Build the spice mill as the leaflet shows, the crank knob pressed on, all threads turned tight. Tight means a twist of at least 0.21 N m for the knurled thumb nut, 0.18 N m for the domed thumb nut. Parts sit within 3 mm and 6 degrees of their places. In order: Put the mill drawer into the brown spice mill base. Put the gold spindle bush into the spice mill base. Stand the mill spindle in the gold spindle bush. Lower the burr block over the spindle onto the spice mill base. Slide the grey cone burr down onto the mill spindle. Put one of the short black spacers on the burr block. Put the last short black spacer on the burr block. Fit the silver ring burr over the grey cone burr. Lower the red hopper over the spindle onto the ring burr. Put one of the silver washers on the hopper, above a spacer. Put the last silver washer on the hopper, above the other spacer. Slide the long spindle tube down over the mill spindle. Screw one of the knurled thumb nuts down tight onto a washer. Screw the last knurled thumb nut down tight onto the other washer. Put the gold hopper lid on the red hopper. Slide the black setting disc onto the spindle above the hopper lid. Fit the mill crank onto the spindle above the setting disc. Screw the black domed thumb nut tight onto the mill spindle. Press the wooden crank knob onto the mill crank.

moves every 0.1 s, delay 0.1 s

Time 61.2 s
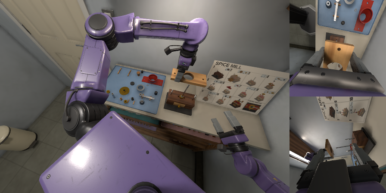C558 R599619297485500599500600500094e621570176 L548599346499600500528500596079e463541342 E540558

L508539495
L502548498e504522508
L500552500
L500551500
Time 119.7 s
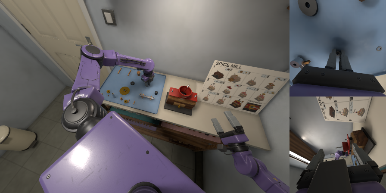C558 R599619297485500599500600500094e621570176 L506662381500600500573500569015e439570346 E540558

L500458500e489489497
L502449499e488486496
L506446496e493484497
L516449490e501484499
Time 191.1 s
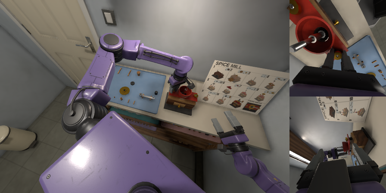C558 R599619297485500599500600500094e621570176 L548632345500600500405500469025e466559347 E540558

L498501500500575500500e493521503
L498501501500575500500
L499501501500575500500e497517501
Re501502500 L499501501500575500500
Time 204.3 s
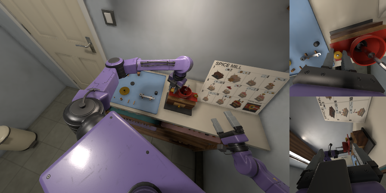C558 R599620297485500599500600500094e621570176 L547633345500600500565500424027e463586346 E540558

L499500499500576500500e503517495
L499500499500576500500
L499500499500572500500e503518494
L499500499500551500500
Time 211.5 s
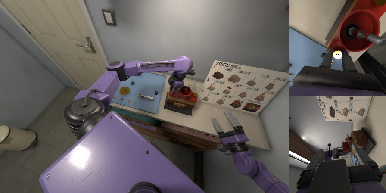C558 R599619297485500599500600500094e621570176 L547634345500600500522500402033e464589345 E540558

L500500500500428500500e499487503
L500499500500428500500
L500500500500428500500e500488502
L500500500500427500500
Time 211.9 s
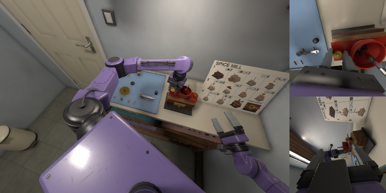C558 R599619297485500599500600500094e621570176 L547634345500600500592500462033e464582347 E540558

L500500500500427500500e499486502
L500500500500427500500e498485502
L499500500500428500500e501488501
Re500501499 L500500499500428500500
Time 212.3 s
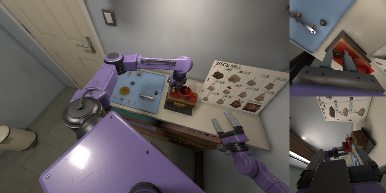C558 R599619297485500599500600500094e621570176 L547634345500600500593500536033e463579347 E540558

L500499500500428500500
L500500500500427500500
L500499500500427500500e499483501
L500499500500427500500
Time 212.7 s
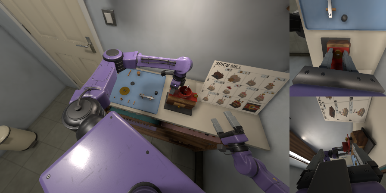C558 R599620297485500599500600500094e621571176 L547634345500600500534500594033e463574348 E540558

L500500499500428500500e500488500
L500499500500428500500
L500500500500428500500e501487499
Re500499501 L500500500500428499500
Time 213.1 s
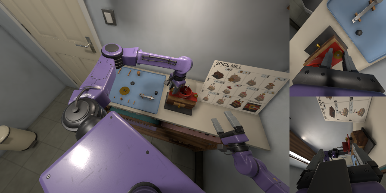C558 R599619297485500599500600500094e621571175 L547634345500600500451500587033e464569348 E540558

L500500500500435499467e502488499
L500499500500475500500
L500500500499521500500e498509501
L500500500499557500500
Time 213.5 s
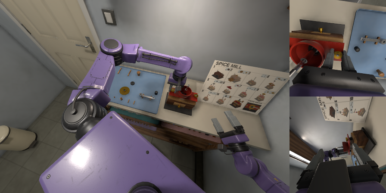C558 R599619297485500599500600500094e621570176 L547633345500600500407500537026e465565347 E540558

L500500500500570500500e497518502
L500500500500573500500
L500500499500573500500e499517500
L500500499500574500500
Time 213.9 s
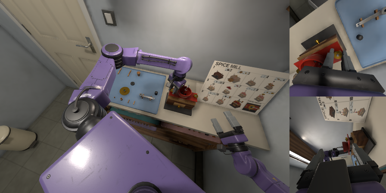C558 R599620297485500599500600500094e621570176 L547635345500600500461500592026e464571348 E540558

L500500499500574500500e498515500
L500500499500574500500
L500500499500574500500e500517499
L500500499500574500500
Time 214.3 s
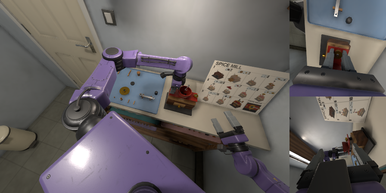C558 R599619297485500599500600500094e621570175 L547633345500600500536500593026e463573348 E540558

L500500499499574500500e501518498
L500500499499574500500
L500500499500574500500e501516498
L500500499500573500500
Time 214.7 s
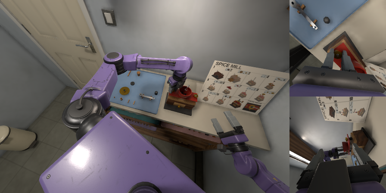C558 R599620297485500599500600500094e621570176 L547634345500600500595500532026e463579347 E540558

L500500499500573500500e501516497
L500500499500574500500
L500500499500574500500e502518496
L500500499500574500500
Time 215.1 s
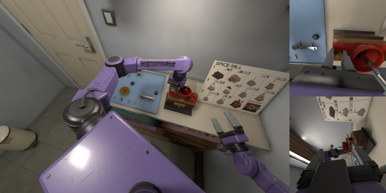C558 R599620297485500599500600500094e621570176 L547634345500600500580500440026e464586346 E540558

L500500499500570500500e501516496
L500500499500551500500
hold
hold
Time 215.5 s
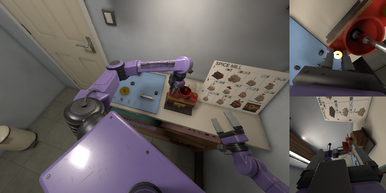C558 R599620297485500599500600500094e621570176 L547634345500600500524500403026e464589345 E540558

hold
L500500499500501500500
L500500499500503500500
L500500499500515500500
L500500499500526500500
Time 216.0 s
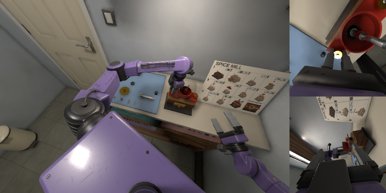C558 R599620297485500599500600500094e621570176 L547634345500600501516501401025e464589345 E540558

L500500499500524500500
L501500499500515500500
hold
hold
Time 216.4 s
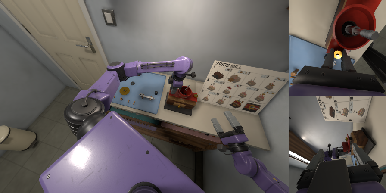C558 R599620297485500599500600500094e621570176 L547634345500600501493501400026e464590345 E540558

hold
L500500499500501500510
L500500499500501500506
hold
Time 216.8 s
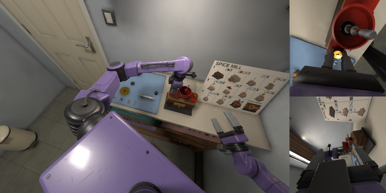C558 R599620297485500599500600500094e621570176 L547634345500600501492501400027e464590345 E540558

hold
L500499501500499500500
L500494501500493500500e501500500
L500486500500485500500
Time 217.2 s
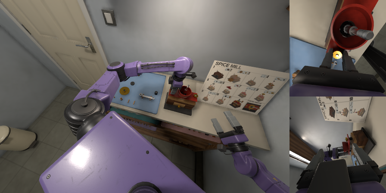C558 R599620297485500599500600500094e621570176 L547634345500600501492501400032e464590345 E540558

L500473500500470500500
L498463500500458500500
L489463502500452500500e490468507
L478472505500453500500e478474506
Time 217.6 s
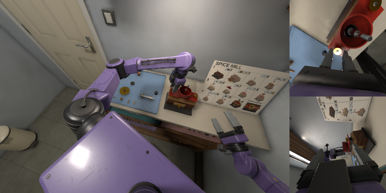C558 R599619297485500599500600500094e621570176 L547625345500600501528501404032e464581347 E540558

L461491509500459500500e461488503
L448507513499465500500
L438518515499470500500
L433524515500472500503
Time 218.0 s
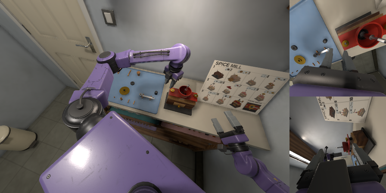C558 R599619297485500599500600500094e621570176 L536621348500600501566501425032e453578348 E540558

L432525515500473500500
L432525515500473501504e434499479
L432525515500473501500
L432525515500473501504
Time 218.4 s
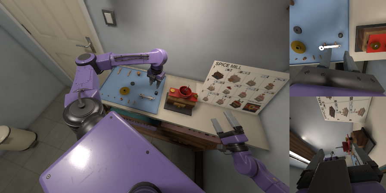C558 R599620297485500599500600500094e621570176 L514629353500600500587500450039e430578343 E540558

L432525515500474500500
L432525516499474500503
L432525516500474500500
L433525516500473501500
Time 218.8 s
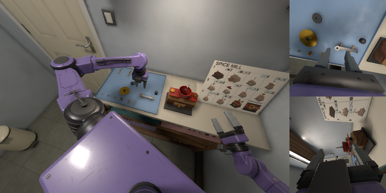C558 R599619297485500599500600500094e621570176 L490638358500600500598500480046e411574332 E540558

L435524515500474501500
L439523514500476500500
L451518511500481500500
L465513508500486500500
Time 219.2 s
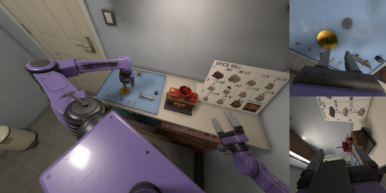C558 R599619297485500599500600500094e621570176 L468646363500600500599500511046e399569321 E540558

L481507504e496493493
L491503502
L498500501500499501500
hold
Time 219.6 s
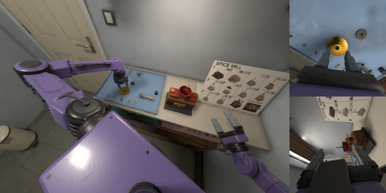C558 R599619297485500599500600500094e621570176 L459650365500600500597500523046e397566317 E540558

L500500500
hold
hold
L500506500
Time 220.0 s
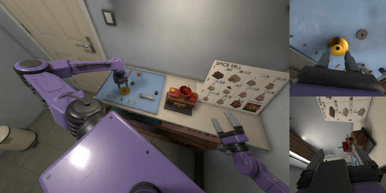C558 R599619297485500599500600500094e621570176 L458650365499600500597501523046e397566317 E540558

L500513500
L500523500
L500529500
L500526500
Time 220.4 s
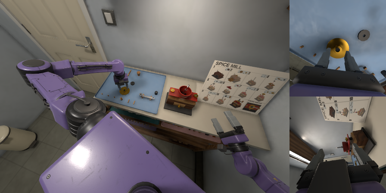C558 R599619297485500599500600500094e621570176 L458655366499600499597501523046e397567318 E540558

L499518500501500500500
L500509500
hold
hold
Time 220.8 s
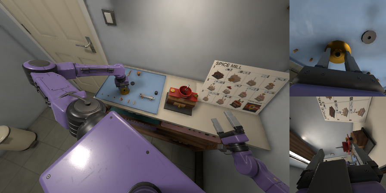C558 R599619297485500599500600500094e621570176 L458661366499600500597501523046e399569320 E540558

L500500500500500500460
L500500500500500500460
L500500500500500500465
hold
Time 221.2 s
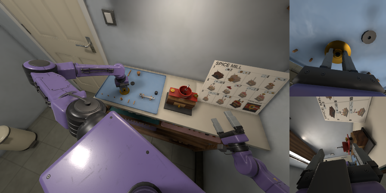C558 R599619297485500599500600500094e621570176 L458661366499600500597500523031e399569320 E540558

L500499500
L501494499
L504486499
L515475496
L528467493
L544463489
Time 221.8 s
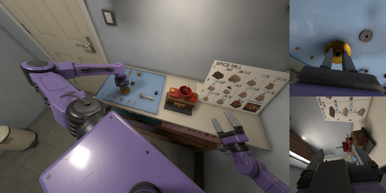C558 R599619297485500599500600500094e621570176 L460657365500600500597500524031e398568319 E540558

L556462487
L564462485
L566463484
L566463484
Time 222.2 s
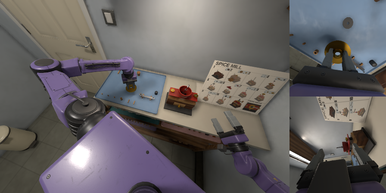C558 R599619297485500599500600500094e621570176 L477644361499600500597501524031e403571325 E540558

L566463484
L567463484e550511533
L567463484e555508531
L567463484e560503528
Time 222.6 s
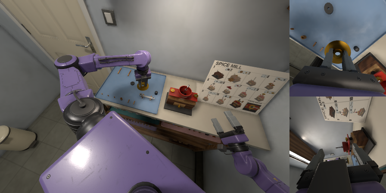C558 R599619297485500599500600500094e621570176 L502630355499600500597501523031e423576340 E540558

L566463484e564495524
L566462483e565491519
L566463483
L566463483500500499500
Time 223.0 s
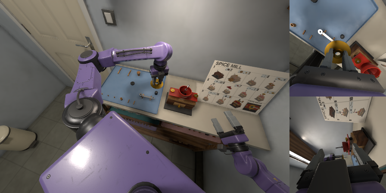C558 R599619297485500599500600500094e621570176 L522619351499600500597501523031e440575346 E540558

L566463484
L566463484e567478496
L565464484e566478490
L560471485e560483486
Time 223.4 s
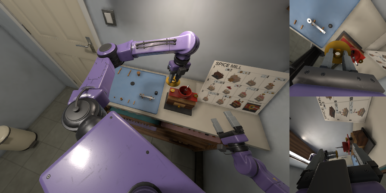C558 R599620297485500599500600500094e621570176 L548605345499600500597501523031e469566347 E540558

L551482487
L535500491
L520515495
L508522499
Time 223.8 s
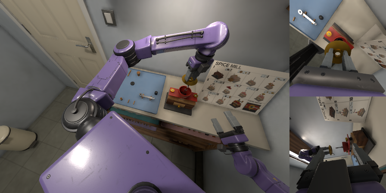C558 R599620297485500599500600500094e621570176 L563599341499600500597501523031e482563343 E540558

L502520501
L500513501
hold
hold
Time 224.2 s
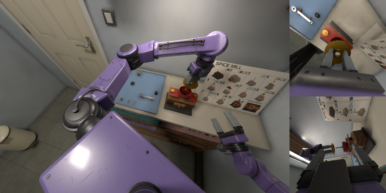C558 R599620297485500599500600500094e621570176 L566606340500600500597500523031e484566343 E540558

hold
hold
hold
hold
L500501500
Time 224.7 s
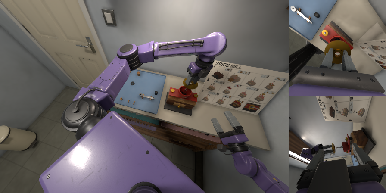C558 R599620297485500599500600500094e621570176 L566606340500600500597500523031e483567343 E540558

L499502500
L499504501
L498505501
L499506501e500508501
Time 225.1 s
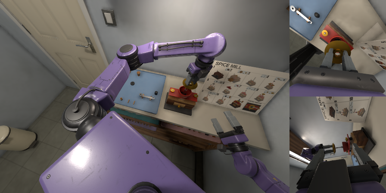C558 R599620297485500599500600500094e621570176 L566607341500600500597500523031e483567343 E540558

Re500501499 L499507500
L500511500
L499518500
L500525500
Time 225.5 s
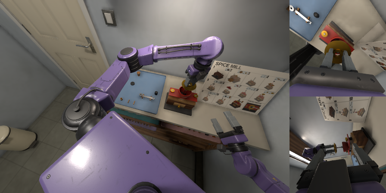C558 R599620297485500599500600500094e621570176 L565611341500600500597500523031e483570343 E540558

L499531500
L499531500
L499527500
L499518500
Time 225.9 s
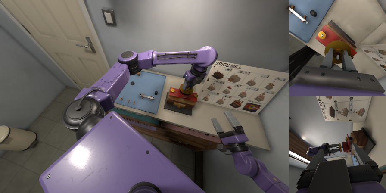C558 R599620297485500599500600500094e621571176 L565620341500600500597500523031e482575343 E540558

L500511500
L499511501500500501500
hold
hold
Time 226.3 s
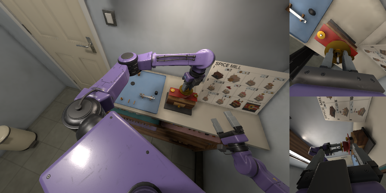C558 R599619297485500599500600500094e621571177 L566622341501600500597499523031e482577344 E540558

L500508502
L499504501
L500498501
L500491501e501495500
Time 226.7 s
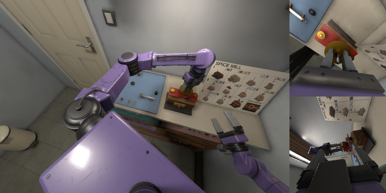C558 R599619297485500599500600500094e621571176 L565622341500600500597500523031e482576344 E540558

L501483501e503493499
Re501500501 L500477500
L500474498
L500477499
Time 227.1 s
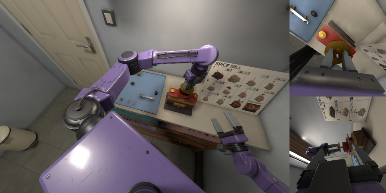C558 R599620297485500599500600500094e621570176 L565617341500600500597500523031e482574343 E540558

L501476500
L501479500
L501483499
L500487499
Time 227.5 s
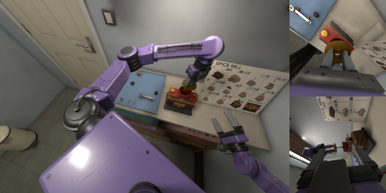C558 R599619297485500599500600500094e621571175 L566609340500600500597500523031e483569343 E540558

hold
L500496500
hold
hold
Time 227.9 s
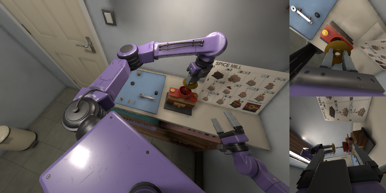C558 R599619297485500599500600500094e621571176 L566606340499600500597501523031e483567343 E540558

hold
L499501500
L499502500
L499504501500500499500
L499505501
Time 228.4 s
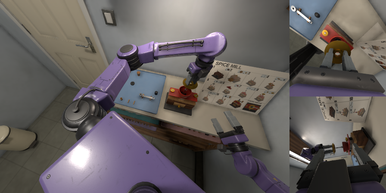C558 R599619297485500599500600500094e621571176 L566607340500600500597500523031e483567343 E540558

L499506501
L499508500
L499512500
L499518500
